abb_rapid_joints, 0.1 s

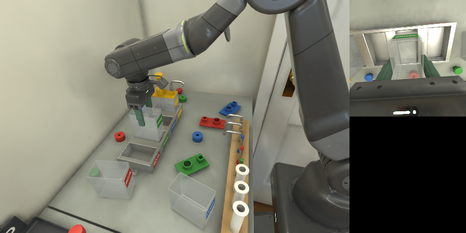R joints 0 41 68 0 72 -1, 629 -71 128, 0 0 -100, -1 100 0, 58. Torso joints 454. Base. Camera 342 376 516, 29 -74 -61, -95 -32 -7
MoveAbsJ [0.5,40.7,67.6,-0.2,71.8,-1.1], vmax, fine, tool0;
g_MoveTo 57.6;
Set_torso [453.9];
Set_base [0.0,0.0,0.0];

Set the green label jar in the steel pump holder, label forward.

MoveAbsJ [0.4,42.1,68.8,-0.4,69.6,-0.9], vmax, fine, tool0;
g_MoveTo 51.7;
Set_base [0.0,0.1,0.0];
